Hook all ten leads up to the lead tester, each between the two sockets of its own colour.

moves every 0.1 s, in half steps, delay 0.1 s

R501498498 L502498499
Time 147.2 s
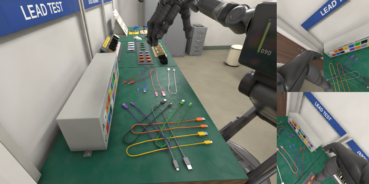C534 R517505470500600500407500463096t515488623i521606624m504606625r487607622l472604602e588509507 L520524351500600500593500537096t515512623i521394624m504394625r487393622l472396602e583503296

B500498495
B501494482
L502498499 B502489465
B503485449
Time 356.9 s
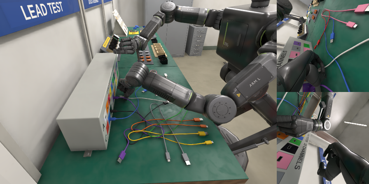C534 R470554412413499452547477415010t518529606i517565608m506544574r490540566l479539560e545525511 L480608395459591498504500400000t518460607i519449608m506455562r490457555l478458550e567584347

Lt505473477i507525476
Lt504476482i506522481m500499499r500499499
Lt503480486i505519485m500499498r500499498l500499499
L506478500t502484489i504516488r500499499l500500499
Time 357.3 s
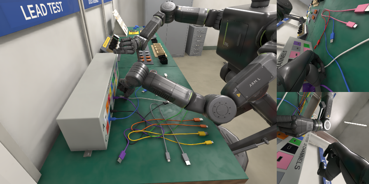C534 R470554412413499452547477415010t518529606i517565608m506544574r490540566l479539560e545525511 L480608395459591498504500400000t518459607i519449608m506454562r490456555l478458550e567584347

R502498499 L511452501m500501500e494492500
R504498484 L515434481501500504500m500501501r500500501l500501501
R505498463e489504470 L518438455500498506500
R505500442e484508455 L517458419499494511500t503482488i504517487m500500501l501500501
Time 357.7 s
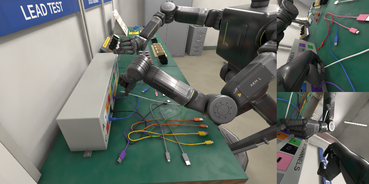C534 R470555410413499452547477415010t518529606i517565608m506544574r490540566l479539560e545525510 L482599393458591498505500400000t518460608i519449609m506455561r490456555l477458550e566583346

R505502427501500502500e483512444 L514482400500492515500t503483489i504516488
R505502425 L498508404500494513500m500500501
R506502429 L479526429498496509500
R503502449 L470530463499498504500
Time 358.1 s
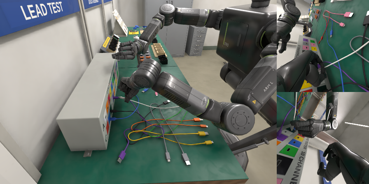C534 R471555396413498451548478415010t518529606i517565608m506544574r490540566l479539560e542527501 L482597375451587496509501400000t518460608i519449609m506455562r490456555l478458550e573583335

R502500466 L473524485
R503498482 L480510498
L490502501
R504496501 L494496502
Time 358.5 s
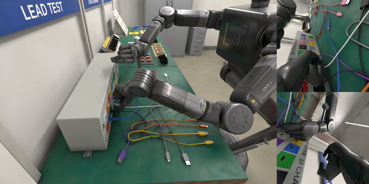C534 R471556389413498451548478415010t518529606i517565608m506544574r490540566l479539560e541530495 L477601371450586496510500400000t518460608i519449609m506455562r490456555l478458550e572583336

L497496503
L497498503
hold
L498498501
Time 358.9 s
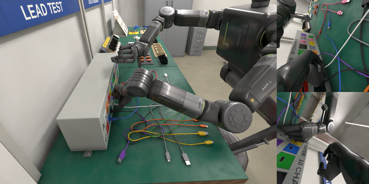C534 R471556389413498451548478415010t518529606i517565608m506544574r490540566l479539560e541530494 L476601371450586496510500400000t518460608i519449609m506455562r490456555l478458550e571582336

Lt503482487i504517486
Lt503479484i505520483r500501500
Lt504476481i506522480
Lt504474478i506524477
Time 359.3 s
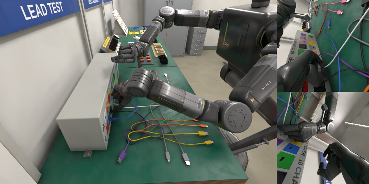C534 R471556389413498451548478415010t518529606i517565608m506544574r490540566l479539560e541530494 L476602371450586495509500400000t518460607i519449608m506455562r490457555l478458550e571582336

Lt505472475i507526475
Lt506470472i508527472
hold
hold
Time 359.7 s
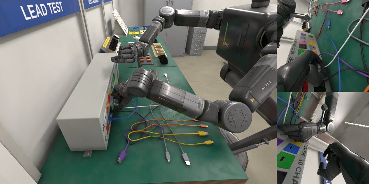C534 R471556389413498451548478415010t518529606i517565608m506544574r490540566l479539560e541530494 L476602371450586495509500400000t518459607i519449608m506455562r490457556l478458550e571582336

R503498503
Lt506471473
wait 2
L502498501
L504498501
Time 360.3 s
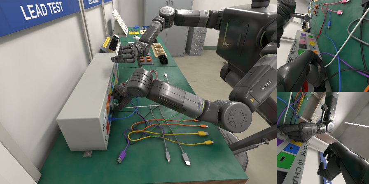C534 R472556389413498451548478415010t518529606i517565608m506544574r490540566l479539560e541530495 L476602371450586495509500400000t518458607i519448608m506455562r490457556l478458550e571582336

L504502501
Lt505473477i507526476r500499500
L501502502t504477481i506523480m500499498r500499498l500499499
Lt503480485i505520484
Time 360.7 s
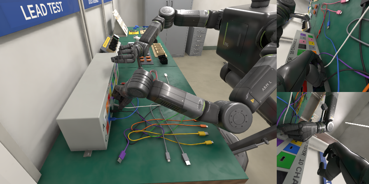C534 R471556389413498451548478415010t518529606i517565608m506544574r490540566l479539560e541530495 L476602371450586495510500400000t518459607i519448608m506455562r490457555l478458550e571582336

L499498502t502484489i504517488
L499498502r499500500l500501500
L497498503m500501501r500500501l500501501
Lt503480486i505519485m500501502
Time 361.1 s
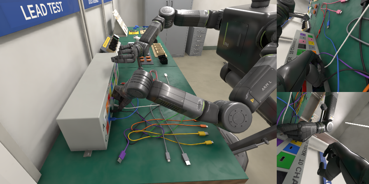C534 R472556389413498451548478415010t518529606i517565608m506544574r490540566l479539560e541530495 L476603371450586495510500400000t518460607i519449609m506454561r490456554l477457549e571582337

L498498501t504478483i506521482l501500501
Lt504475480i506523479
Lt505473477i507525476
Lt506471474i508527473
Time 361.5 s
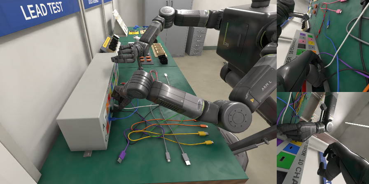C534 R472556389413498451548478415010t518529606i517565608m506544574r490540566l479539560e541530495 L475603371450586496509500400000t518459607i519449608m506455562r490456555l478458550e571582337

Lt506470472i508528472
hold
hold
L502496501t505473477i507526476
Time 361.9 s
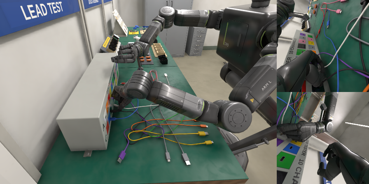C534 R472556389413498451548478415010t518529606i517565608m506544574r490540566l479539560e541530495 L475603371450586496509500400000t518459607i519449608m506455562r490456555l478458550e571582337

L509494502500502500500t504476481i506523480m500499499
L518490503501506496500t503480485i505520484r499500499l500500499
L523484506500510494500t502484489i504517488m500499498r499499498l500499498
L518484505500508494500t502488492i503513491m500499498
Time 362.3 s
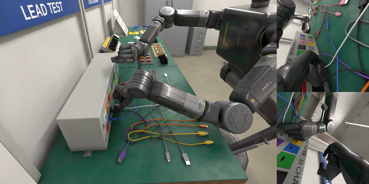C534 R471556389413498451548478415010t518529606i517565608m506544574r490540566l479539560e541530495 L477602371451587497507501400000t518459607i519449609m506454561r490456555l478458550e571582336

Lt501492495i502509494m500499498r500499498l500499498
Lt500496497i501505497m500500499l500500499
Lm500502503r500501502l501501502
Lm500502505r500501504l501502504
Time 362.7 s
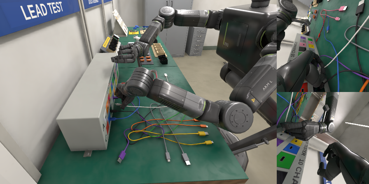C534 R471556389413498451548478415010t518529606i517565608m506544574r490540566l479539560e541530495 L479601372453588498504501400000t517461608i519448609m506454560r490456553l477457548e571581335

Lm500502506r500502505l501502505
Lm500501504r500501504
Lm500500503l501501503
hold
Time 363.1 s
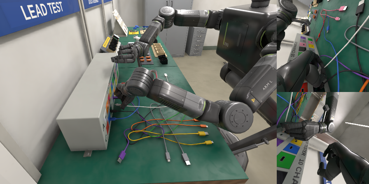C534 R471556389413498451548478415010t518529606i517565608m506544574r490540566l479539560e541530495 L479601372453588498504501400000t517461608i519448609m506456566r490458559l478459553e571581335

Lm500500502r500501501
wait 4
L501498504
hold
hold
hold
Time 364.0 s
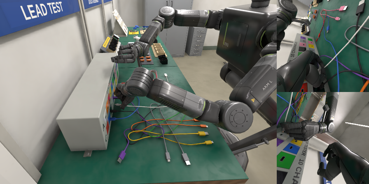C534 R471556389413498451548478415010t518529606i517565608m506544574r490540566l479539560e541530495 L479601372453588498504501400000t517461608i519448609m507456568r490459560l479460555e571581336

L497496503
L492498507
L489498505
L491498505
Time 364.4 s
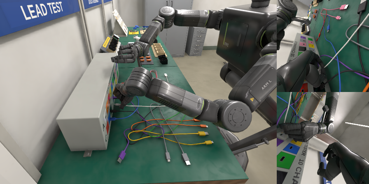C534 R471556389413498451548478415010t518529606i517565608m506544574r490540566l479539560e541530495 L478601372453588498504501400000t517461608i519448609m507456568r490459560l479460555e570581336

L494496502
L496498501
L496496499
L496496501
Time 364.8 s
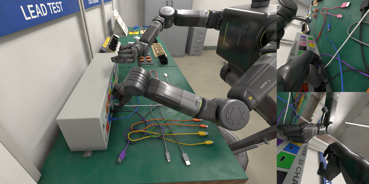C534 R472556389413498451548478415010t518529606i517565608m506544574r490540566l479539560e541530495 L476601373453588498504501400000t517461608i519448609m507456568r490459560l479460555e569580337

L496496501
hold
hold
Li501506496m500500499
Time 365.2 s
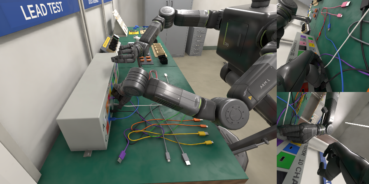C534 R472556389413498451548478415010t518529606i517565608m506544574r490540566l479539560e541530495 L476601373453588499504501400000t517461608i519449609m507456568r490459560l479460555e568580337

Lt500494497r500499499l500500499
Lm500499498r500499498
Lm500499498l500499498
hold
Lm500500499r500500499
L498496501499500502500
L498494501499500504500m500500499
L496492501500500506500
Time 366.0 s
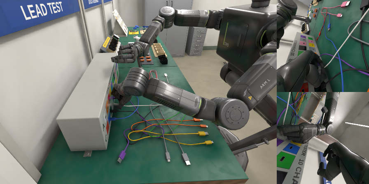C534 R472556389413498451548478415010t518529606i517565608m506544574r490540566l479539560e541530495 L476601373452588498504500400000t517461608i519449609m507455565r490458558l478459552e568580337

L496490501
L496490501500500506500t500493497r500499499
L494490500500500508500
R501498502 L494490500
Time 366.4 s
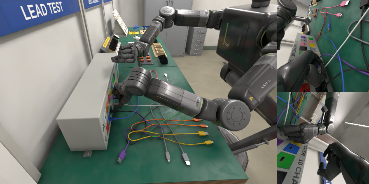C534 R472556389413498451548478415010t518529606i517565608m506544574r490540566l479539560e541530495 L476600373449586499504500400000t518461607i519449609m507455564r490458557l478459552e569580337

L494492500499498504500
hold
hold
L496496499
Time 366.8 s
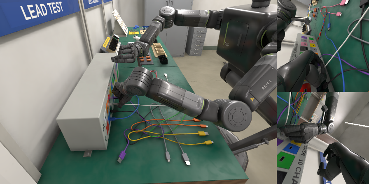C534 R472556389413498451548478415010t518529606i517565608m506544574r490540566l479539560e541530494 L476600373447585498504500400000t518461607i519449608m507455564r490457557l478459552e570581337

L498494499
L499494498
hold
hold
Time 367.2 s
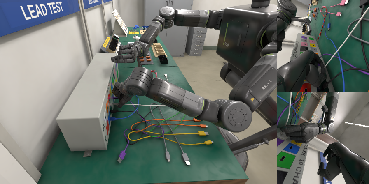C534 R471556389413498451548478415010t518529606i517565608m506544574r490540566l479539560e541530494 L476600373447585498504500400000t518461607i519448608m507455564r490457557l478459552e570581336

hold
L496496499
hold
L494496502
hold
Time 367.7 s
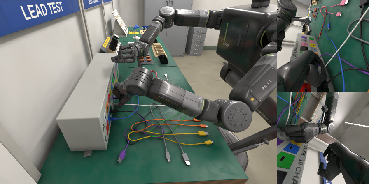C534 R472556389413498451548478415010t518529606i517565608m506544574r490540566l479539560e541530495 L476600373447585498504500400000t518461607i519448609m507455564r490457557l478459552e570581336

L492498500
hold
L494496500
hold
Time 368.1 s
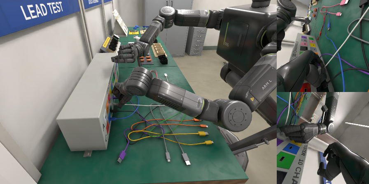C534 R472556389413498451548478415010t518529606i517565608m506544574r490540566l479539560e541530494 L476600373447585498504500400000t518461607i519448608m507455564r490457557l478459552e570581337

hold
L492496500499500504500t501491495i502509495m500500501r500501501
L490496501500500506500t503481488i504517487m500500502l501500501
L488496502501500510500t505472478i507525477m500500501
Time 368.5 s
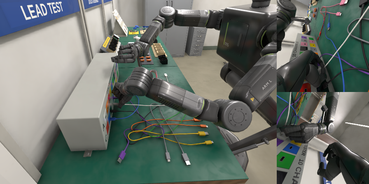C534 R472556389413498451548478415010t518529606i517565608m506544574r490540566l479539560e541530494 L475600373447584498504500400000t518461607i519449608m507455565r490458558l478459552e570581337

L487494500499498511500t506468473i508527473m500500499r500499499l500500499
L485496500499498511500m500500498
L485496500498500509500i507527474
L485496500500500506500m500500499r499500499
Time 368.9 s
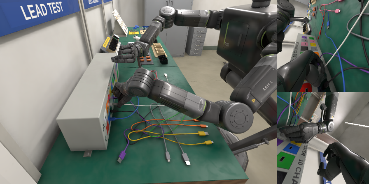C534 R472556389413498451548478415010t518529606i517565608m506544574r490540566l479539560e541530494 L474600373441581498504500400000t518459606i519449607m507455564r490457557l478459552e571582336

L485494500l500499499
Lm500499499
L487494498r500499499
hold
L485494500
L486494502
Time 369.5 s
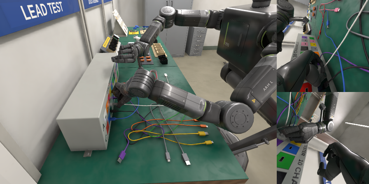C534 R472555389413498451548478415010t518529606i517565608m506544574r490540566l479539560e541530494 L474600373441580498504500400000t518459606i519448607m507454563r490457556l478458551e572583336

hold
L486496502
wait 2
R503508511503502491500t500502500i500497500 L496496499t505471475
R509518522507504483500t500502499i500497499e504484522 L502496499t504479484i505520484m500501502r500501502l501501502
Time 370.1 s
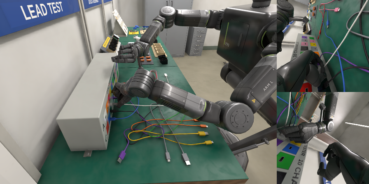C534 R472555389413498451548478415010t518529606i517565608m506544574r490540566l479539560e541530494 L474600373440580498504500400000t518459606i519448607m507454563r490457556l478458551e572583336

R515526535511506474500t501509496i502491496m500500498r500500498l500500498 L504496501t501496495i501503496m500502507r500502506l500501503
R520532540515508468500t500501499i500498499m500500501r500500501l501500500 L504494501t500510500i499489500m500501506r500501506l501502507
R523534543517510466500t500505498i501494498m500500499r500500499l501500499 L509486502t500512501i498486500m499501508r500501504l500501504
R523534543517510466500t499497502i499503502m500500502r500500501l500500501 L515474502t500513502i498486502m499500506r500500502
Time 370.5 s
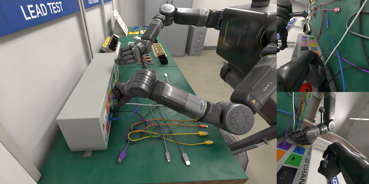C534 R474562395412516456540477412001t518535604i519559606m506543573r490540565l479539559e542527501 L474600373440580498504500400000t518461605i519446606m507456568r490458561l478459554e572583336

R523536541517508466500m500500501 L526470503501500496500t500505501i499495501r500500502l500500502e501500496
R523536541517508466500t500497502 L535470506501500489500r500500502
R523536543516510464500 L549466523501500483500i500502500r500500502
R522534544516510464500 L558458539500500479500
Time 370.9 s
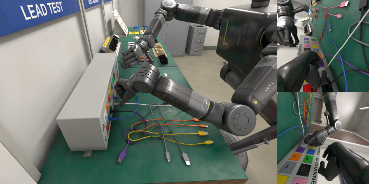C534 R478570404416541464530479407005t517533606i518561608m506543574r490540566l478539560e544520505 L479595373442582498504501400011t518472607i518434608m506456574r490458564l478460558e573583334

R521536542518510463500 L561458550500500479500r500501501
R521538542519510465500 L557462552500500479500l501501501
R521538542519510465500 L545468545501500483500r500501501
R521538542517508466500 L530476531500500487500
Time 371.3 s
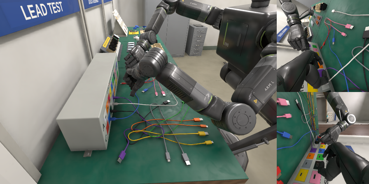C534 R482579412427564476519485403005t518532606i518561608m506543574r490540566l478539560e546510505 L490588381454589498504500400010t518471607i518435608m506457574r490459565l478460559e572582334

R521536542516508464500 L517488516
R521538542516510464500 L508494506
R520534540515510468500e500504506
R519530534514508471500
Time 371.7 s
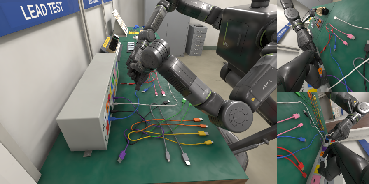C534 R486587420442580486511491401005t518532606i518561608m506543574r490540566l478539560e547508505 L494585386459591498504500400010t518471607i518435608m506457574r490460566l479461559e570581335

R513522529512506478500
R510516520507504483500
R507508510
R505502503501500498500
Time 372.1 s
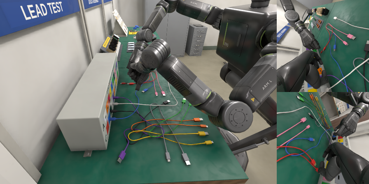C534 R490593427458591497504499400005t518532606i518561608m506543574r490540566l478539560e547510507 L494585385459591498504500400010t518471607i518435608m506457574r490460566l479461559e570581335

hold
hold
hold
hold
R500498500
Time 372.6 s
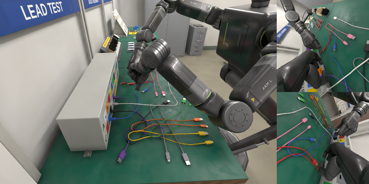C534 R490594428459591498504500400005t518532606i518561608m506543574r490540566l478539560e547510507 L494585385459591498504500400010t518471607i518435608m506457574r490460566l479461559e570581335

hold
hold
hold
R501520498500504500500e494516495
R501544496500506500500e488530489
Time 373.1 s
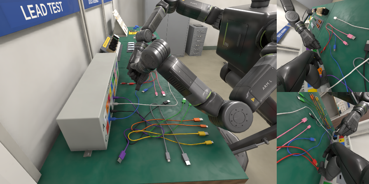C534 R490594427459591498504500400005t518532606i518561608m506543574r490540566l478539560e547510506 L494585385459591498504500400010t518471607i518435608m506457574r490460566l479461559e570581335

R503554495500508500500e485530479
R501548498500506500500e490520480
R501532498500504500500e492512481
R504524499e494512487
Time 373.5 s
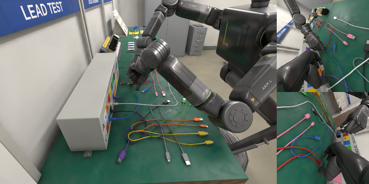C534 R490603427460591500500500400005t518532606i518561608m506543574r490540566l478539560e545515503 L494585385459591498504500400010t518471607i518435608m506457574r490460566l479461559e570581335

R504520501e494518495
R502518501
hold
R502506499
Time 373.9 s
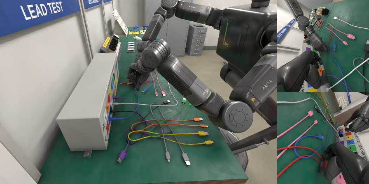C534 R490608427460591500499500400005t517533606i518561608m506543574r490540566l478539560e544517502 L495585385459591498504500400010t518471607i518435608m506457574r490460566l479461559e570581335

hold
Rt500499502
hold
Rt500499501i500495500
R500506500
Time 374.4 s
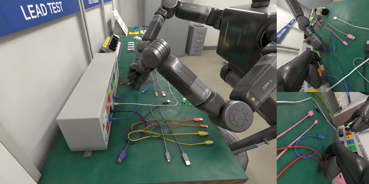C534 R490608427460591500499500400005t517533605i518561608m506543574r490540566l478539560e544517502 L495585386459591498504500400010t518471607i518435608m506457574r490460566l479461559e570581336

hold
Ri500495500
hold
Ri500496500
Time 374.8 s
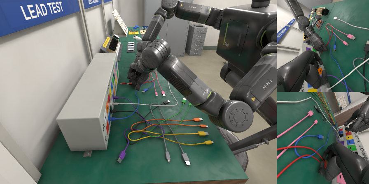C534 R490608427460591500499500400002t517532605i519556607m506543574r490540566l478539560e544518502 L495585386459591498504500400010t518471607i518435608m506457574r490460566l479461559e570581336

Ri500496500
Ri500496500
Ri500496500
Ri501496499
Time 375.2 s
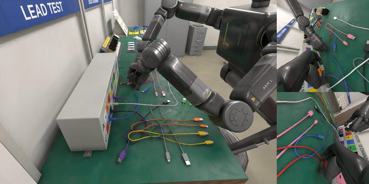C534 R490608426460591500499500400000t517532605i519552607m506543574r490540566l478539560e544518502 L495585386459591498504500400010t518471607i518435608m506457574r490460566l479461559e570581336

R500506500i500500501
Rt500503500i500498499m500500499r500500499l501500499
Rt501506498i501495497m500500497r500500497l501500497
Rt501508498i502494496
